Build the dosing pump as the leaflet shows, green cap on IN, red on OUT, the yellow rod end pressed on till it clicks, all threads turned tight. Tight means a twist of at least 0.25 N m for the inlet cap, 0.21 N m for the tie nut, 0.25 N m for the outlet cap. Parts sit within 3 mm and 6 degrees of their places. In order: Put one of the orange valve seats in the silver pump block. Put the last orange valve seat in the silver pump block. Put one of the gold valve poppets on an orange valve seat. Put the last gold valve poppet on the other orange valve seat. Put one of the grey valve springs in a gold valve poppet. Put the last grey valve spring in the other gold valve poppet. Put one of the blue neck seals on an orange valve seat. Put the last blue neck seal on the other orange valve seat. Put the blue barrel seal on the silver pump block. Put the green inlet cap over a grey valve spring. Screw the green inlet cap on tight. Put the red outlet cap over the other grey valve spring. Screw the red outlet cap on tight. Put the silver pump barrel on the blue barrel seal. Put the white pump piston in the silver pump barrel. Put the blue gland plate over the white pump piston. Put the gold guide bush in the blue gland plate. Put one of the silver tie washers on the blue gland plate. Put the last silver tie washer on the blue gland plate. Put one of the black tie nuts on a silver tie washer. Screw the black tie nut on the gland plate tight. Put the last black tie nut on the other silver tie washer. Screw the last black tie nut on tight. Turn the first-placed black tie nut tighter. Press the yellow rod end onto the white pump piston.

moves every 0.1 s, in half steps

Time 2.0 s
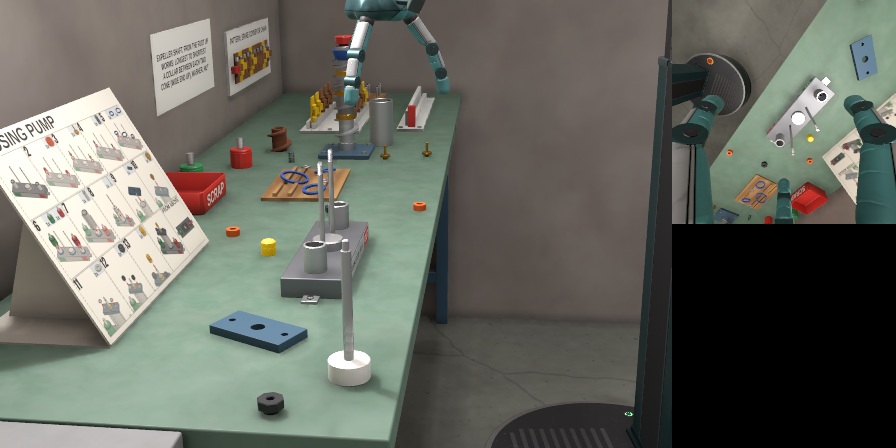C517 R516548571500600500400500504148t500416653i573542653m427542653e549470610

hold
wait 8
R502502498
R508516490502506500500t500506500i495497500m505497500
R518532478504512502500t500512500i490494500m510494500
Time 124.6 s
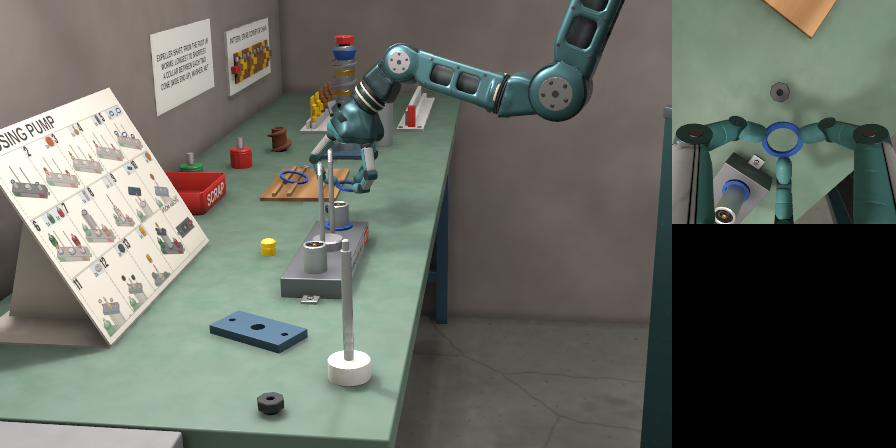C517 R505604646488599510599513495040t500470637i524514637m477514637e589558613

hold
hold
hold
hold
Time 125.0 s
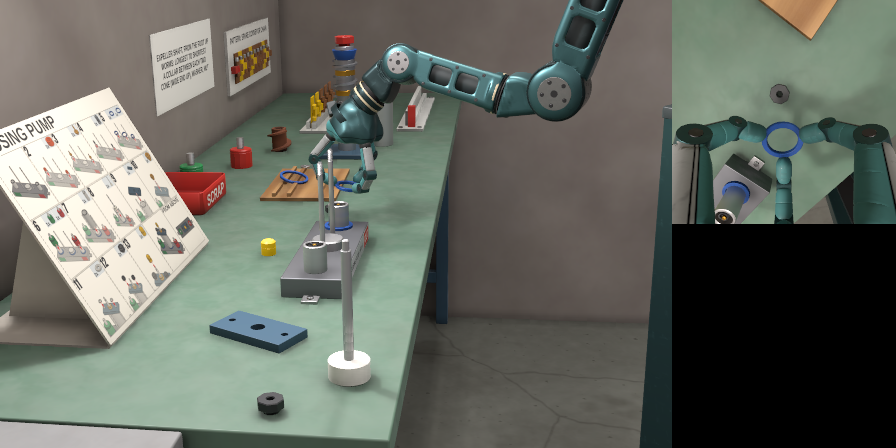C517 R505604646488599510599512495040t500470637i524514637m477514637e589558613

hold
hold
R498480499
R498458493
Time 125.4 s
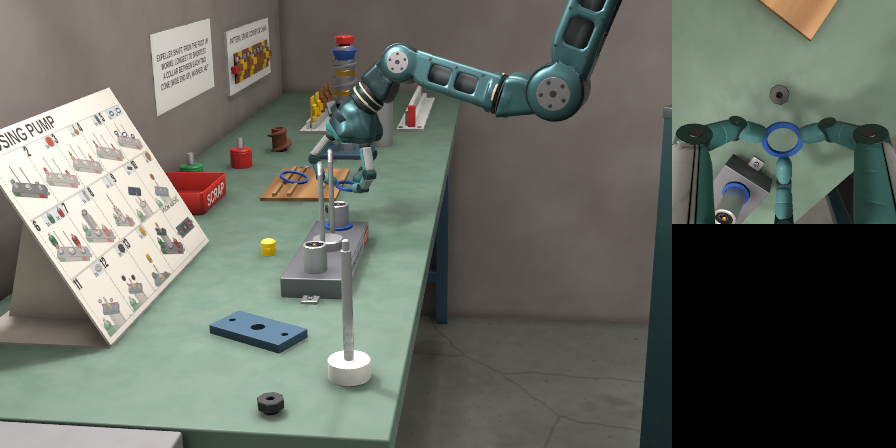C517 R504603646488599510599512495040t500470637i524514637m477514637e589558613

R490436484
R480424474500498497500
R466428456499492494500
R454440439499486492500
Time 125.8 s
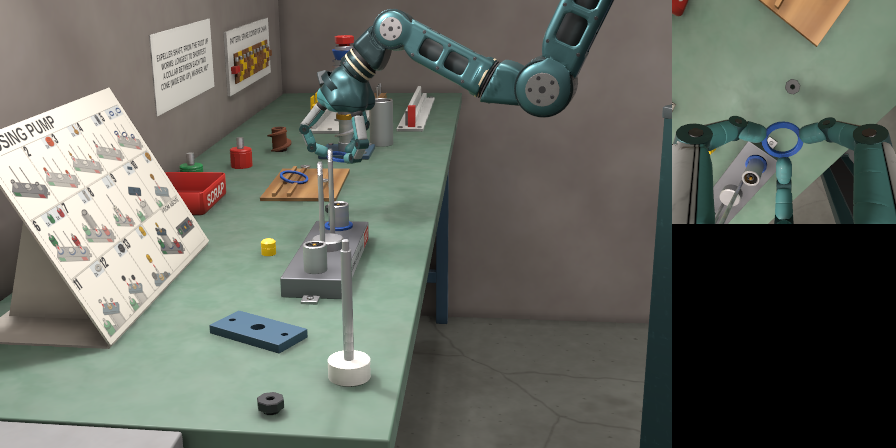C517 R500588640489599509599511498040t500470637i524514637m477514637e582556614

R443458427500482490500
R436472420499480489500
R436486417499478489500
R436496417497478490500
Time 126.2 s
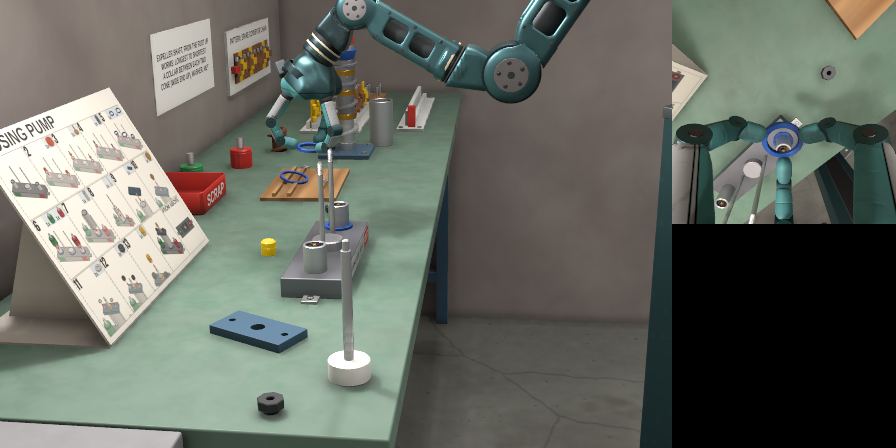C517 R487582623496600508599503512040t500470637i524514637m477514637e567549610

R434502418497480490500
R433506417496480492500
R436508417498480493500t500505499i489494493m510495494
R442510414498480493500
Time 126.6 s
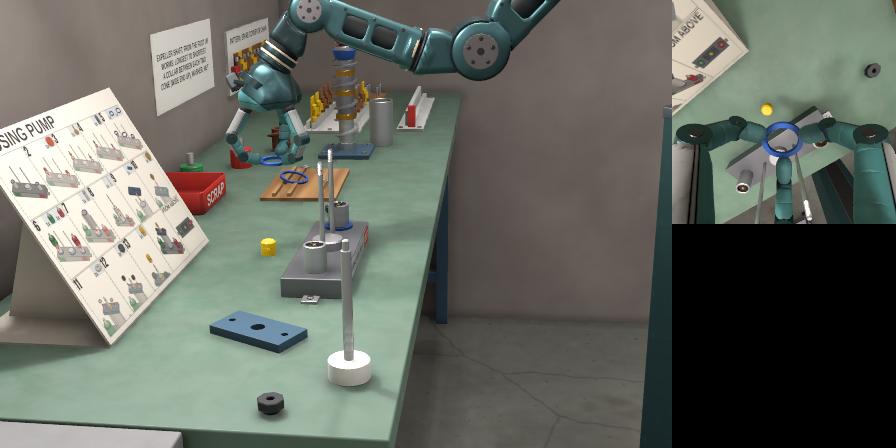C517 R473583605503600507596496527040t500470637i524514637m477514637e553538604

R456512410497480495500
R477512409495480496500
R505508410495480496500
R530504409495480496500
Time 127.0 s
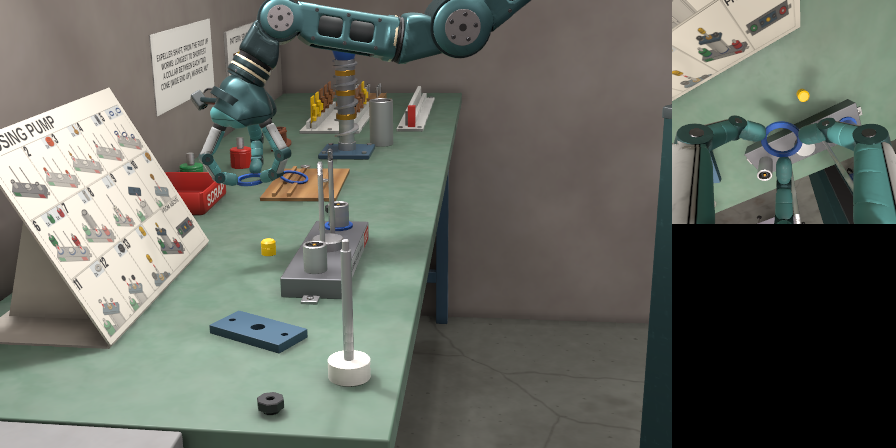C517 R468585585506600505591492542040t500469638i523513636m477514637e546530596

R552504414496480499500
R567504421496480499500
R574512428496480499500
R572522434496480502500
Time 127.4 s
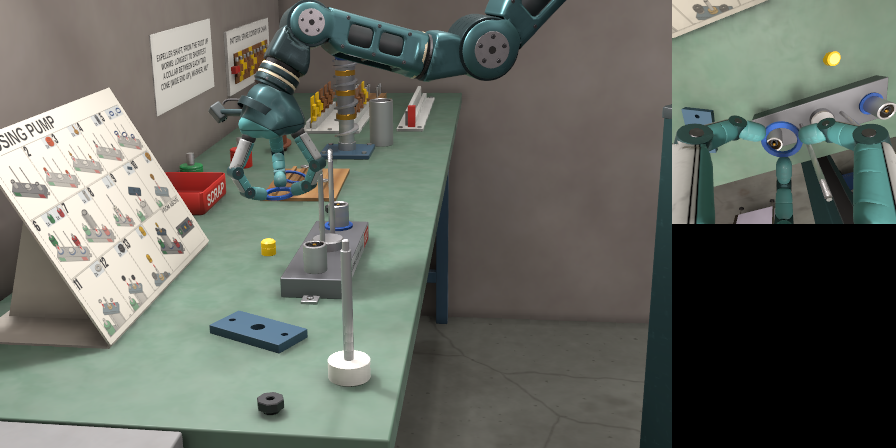C517 R481586568506600503583493555040t500469638i523513636m477514637e556539590

R558538449498482503500
R541548466498486503500
R521548483498492503500
R507542495498496503500
